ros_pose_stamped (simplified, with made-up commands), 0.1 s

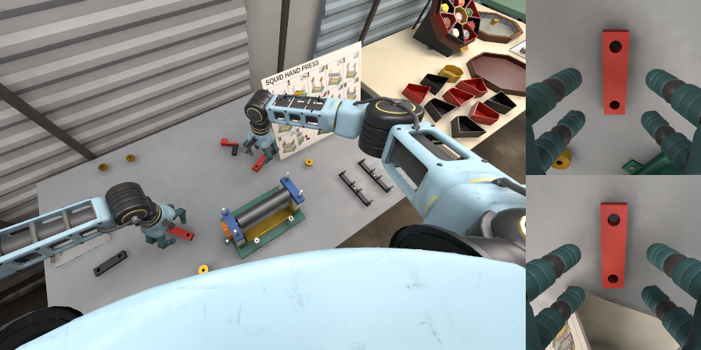R 522 -92 66, 0 0 -100, 72 69 -1, 46, tips 18 -31 131, 19 31 131, -19 31 131, -19 -31 131. L 310 225 66, 0 0 -100, 85 -53 0, 45, tips 18 31 131, 19 -30 131, -19 -30 131, -19 31 131. Base. Camera 117 -12 674, 46 -10 -88, -21 -98 0
right_pose: {position: {x: 0.5219, y: -0.0924, z: 0.0657}, orientation: {x: -0.393, y: -0.919, z: 0.003, w: 0.002}}
right_gripper: {position: 0.0460}
right_thumb: {thumb_x: 0.0184, thumb_y: -0.0307, thumb_z: 0.1311}
right_index: {index_x: 0.0186, index_y: 0.0315, index_z: 0.1307}
right_middle: {middle_x: -0.0186, middle_y: 0.0306, middle_z: 0.1309}
right_ring: {ring_x: -0.0186, ring_y: -0.0312, ring_z: 0.1310}
left_pose: {position: {x: 0.3102, y: 0.2246, z: 0.0659}, orientation: {x: 0.874, y: 0.486, z: 0.001, w: 0.002}}
left_gripper: {position: 0.0448}
left_thumb: {thumb_x: 0.0184, thumb_y: 0.0307, thumb_z: 0.1312}
left_index: {index_x: 0.0186, index_y: -0.0303, index_z: 0.1312}
left_middle: {middle_x: -0.0186, middle_y: -0.0305, middle_z: 0.1312}
left_ring: {ring_x: -0.0186, ring_y: 0.0307, ring_z: 0.1313}
base: {forward: 0.0000, left: 0.0000, turn_left: 0.000}

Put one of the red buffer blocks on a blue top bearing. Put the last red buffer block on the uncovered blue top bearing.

right_pose: {position: {x: 0.5220, y: -0.0923, z: 0.0367}, orientation: {x: -0.400, y: -0.916, z: -0.002, w: 0.002}}
right_gripper: {position: 0.0374}
right_thumb: {thumb_x: 0.0184, thumb_y: -0.0254, thumb_z: 0.1301}
right_index: {index_x: 0.0186, index_y: 0.0241, index_z: 0.1296}
right_middle: {middle_x: -0.0186, middle_y: 0.0233, middle_z: 0.1299}
right_ring: {ring_x: -0.0186, ring_y: -0.0238, ring_z: 0.1300}
left_pose: {position: {x: 0.3106, y: 0.2229, z: 0.0371}, orientation: {x: 0.874, y: 0.486, z: 0.000, w: -0.004}}
left_gripper: {position: 0.0357}
left_thumb: {thumb_x: 0.0184, thumb_y: 0.0244, thumb_z: 0.1301}
left_index: {index_x: 0.0186, index_y: -0.0219, index_z: 0.1297}
left_middle: {middle_x: -0.0186, middle_y: -0.0221, middle_z: 0.1297}
left_ring: {ring_x: -0.0186, ring_y: 0.0223, ring_z: 0.1297}
base: {forward: 0.0001, left: 0.0000, turn_left: 0.001}
